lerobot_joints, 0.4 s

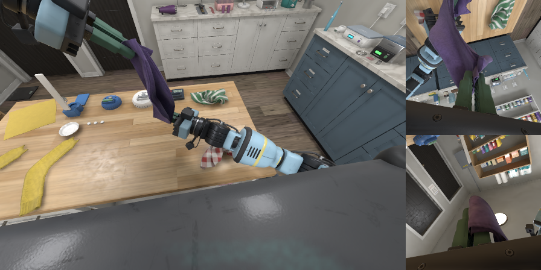R joints 54 24 -60 102 -4 0 61, 504 72 1027, 49 86 16, -86 45 24, 4. L joints 105 40 -55 104 103 -78 -44, 485 88 1237, 20 -68 -71, 89 -18 42, 6. Torso joints 471. Base. Head -10 55. Camera 141 -12 1380, 57 -10 -82, -17 -99 0
{"right_j1.pos": 53.6, "right_j2.pos": 24.0, "right_j3.pos": -59.9, "right_j4.pos": 102.5, "right_j5.pos": -4.5, "right_j6.pos": -0.4, "right_j7.pos": 61.2, "right_grip.pos": 4, "left_j1.pos": 105.3, "left_j2.pos": 40.3, "left_j3.pos": -54.9, "left_j4.pos": 104.1, "left_j5.pos": 102.9, "left_j6.pos": -78.5, "left_j7.pos": -43.8, "left_grip.pos": 5, "t1.pos": 470.9, "forward.pos": 0.0, "left.pos": 0.0, "turn_left.pos": 0.0, "pan.pos": -9.9, "tilt.pos": 54.9}

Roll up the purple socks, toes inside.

{"right_j1.pos": 53.5, "right_j2.pos": 24.0, "right_j3.pos": -59.8, "right_j4.pos": 102.4, "right_j5.pos": -6.0, "right_j6.pos": -0.3, "right_j7.pos": 59.5, "right_grip.pos": 0, "left_j1.pos": 105.3, "left_j2.pos": 40.6, "left_j3.pos": -54.9, "left_j4.pos": 104.4, "left_j5.pos": 102.7, "left_j6.pos": -78.4, "left_j7.pos": -43.3, "left_grip.pos": 6, "t1.pos": 470.9, "forward.pos": 0.0, "left.pos": -0.1, "turn_left.pos": 0.0, "pan.pos": -9.8, "tilt.pos": 54.9}
